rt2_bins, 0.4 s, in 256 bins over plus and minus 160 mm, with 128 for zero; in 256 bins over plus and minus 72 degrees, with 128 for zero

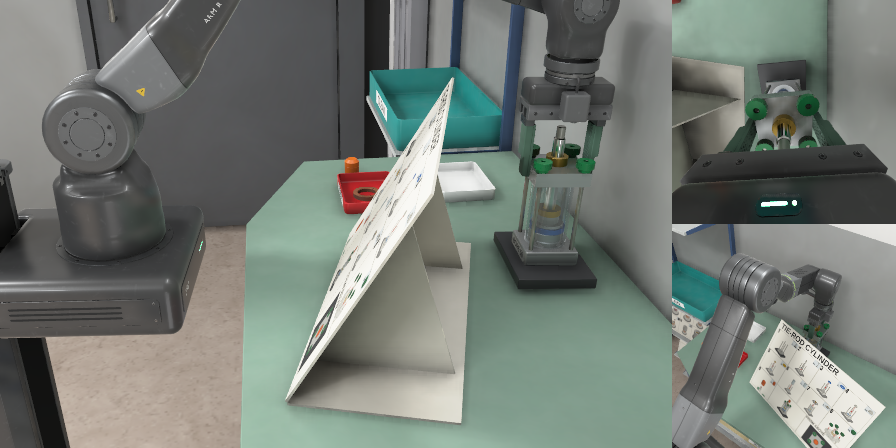R 693 -19 158, -2 0 -100, 100 1 -2, 76. Base. Camera 373 -956 531, 1 90 -44, 100 -2 -2

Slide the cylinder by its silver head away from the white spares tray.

0 129 125 121 128 128 132 102 128 128 128
